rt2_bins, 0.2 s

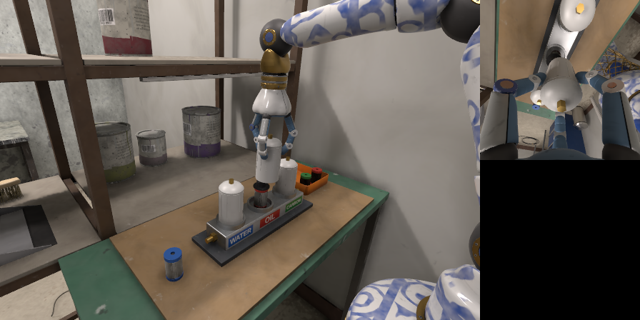R 514 -40 240, -1 1 -100, -99 15 1, 52, tips 0 -32 146, 30 18 146, -30 18 146. Base. Camera 151 445 460, 64 -67 -38, -72 -70 3

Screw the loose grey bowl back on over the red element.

0 136 127 128 129 127 147 188 128 128 128 128 128 128 128 128 128 128 128 128
